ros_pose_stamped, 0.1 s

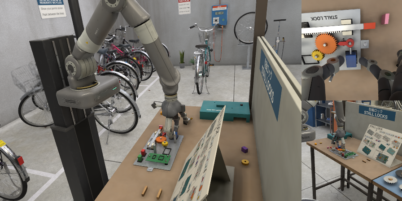R 485 97 35, 0 -1 -100, -2 100 -1, 37, tips 0 -31 176, 30 114 165, 0 29 179, -30 117 163. Base. Camera 874 -759 599, -47 80 -38, 88 47 -10
pose: {position: {x: 0.4846, y: 0.0970, z: 0.0352}, orientation: {x: -0.012, y: 1.000, z: -0.005, w: 0.002}}
gripper: {position: 0.0366}
thumb: {thumb_x: 0.0000, thumb_y: -0.0310, thumb_z: 0.1758}
index: {index_x: 0.0303, index_y: 0.1142, index_z: 0.1654}
middle: {middle_x: 0.0000, middle_y: 0.0289, middle_z: 0.1786}
ring: {ring_x: -0.0303, ring_y: 0.1171, ring_z: 0.1631}
base: {forward: 0.0000, left: 0.0000, turn_left: 0.000}

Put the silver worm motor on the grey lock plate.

gripper: {position: 0.0367}
thumb: {thumb_x: 0.0000, thumb_y: -0.0309, thumb_z: 0.1758}
index: {index_x: 0.0303, index_y: 0.1239, index_z: 0.1578}
middle: {middle_x: 0.0000, middle_y: 0.0291, middle_z: 0.1785}
ring: {ring_x: -0.0303, ring_y: 0.1235, ring_z: 0.1579}
base: {forward: 0.0001, left: 0.0000, turn_left: 0.000}
